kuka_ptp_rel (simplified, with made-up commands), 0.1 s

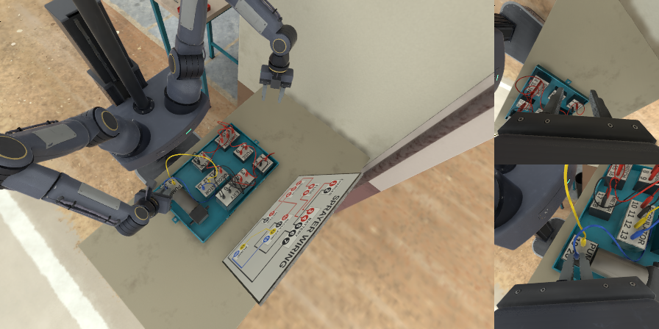R joints 29 30 18 113 1 60 -129, 336 -180 68, -32 54 -78, 86 51 0, 10. L joints -19 4 -37 105 -6 62 -71, 390 329 197, 12 -17 -98, 81 58 0, 50. Torso joints 470. Base. Camera 689 -186 946, -22 31 -93, 73 68 5

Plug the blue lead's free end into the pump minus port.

R: PTP_REL {A1 0.02, A2 0.35, A3 -0.08, A4 -0.09, A5 -0.12, A6 -0.23, A7 -0.02}
R: GRIP(0.1)
L: PTP_REL {A1 0.00, A2 0.08, A3 0.00, A4 -0.08, A5 0.04, A6 0.03, A7 -0.01}
